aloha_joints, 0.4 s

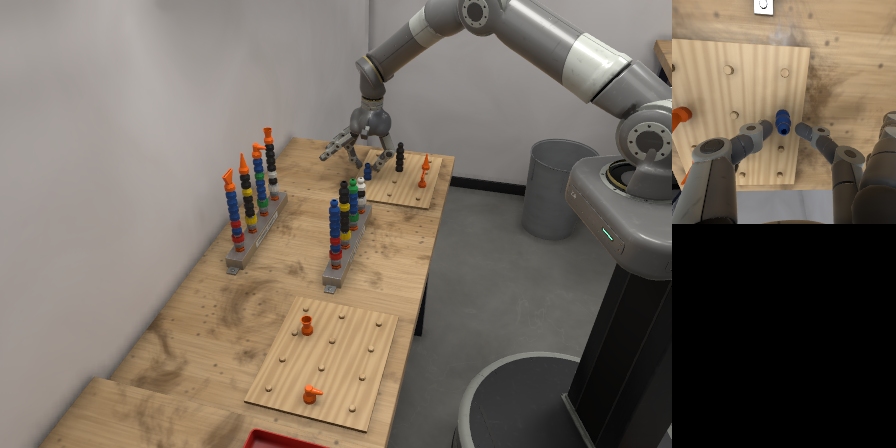R joints 50 62 -7 69 -4 56 -52, 475 -559 52, 5 -2 -100, 92 -40 5, 30, tips 0 -27 175, 30 125 157, 0 25 178, -30 125 157. Torso joints 804. Base. Camera 708 776 840, -8 -80 -60, -99 12 -2
[0.872, 1.076, -0.125, 1.199, -0.075, 0.977, -0.901, 0.19, 0.000, -0.027, 0.175, 0.030, 0.125, 0.157, 0.000, 0.025, 0.178, -0.030, 0.125, 0.157, 0.804, 0.000, 0.000, 0.000]

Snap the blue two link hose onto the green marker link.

[0.872, 1.082, -0.123, 1.201, -0.071, 0.965, -0.899, 0.17, 0.000, -0.023, 0.175, 0.030, 0.125, 0.157, 0.000, 0.021, 0.178, -0.030, 0.124, 0.157, 0.804, 0.000, 0.000, 0.000]
